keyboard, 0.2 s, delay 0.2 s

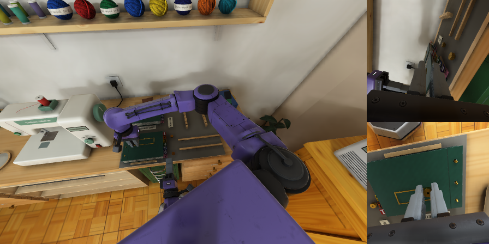R -246 563 277, 0 100 -1, -99 0 -14, 15. L -69 599 198, -13 0 99, 10 99 1, 13. Base. Head -31 54. Camera 1426, 0 81 59, 100 0 0

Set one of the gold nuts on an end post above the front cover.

R> a14 f3 s10 q8 x6
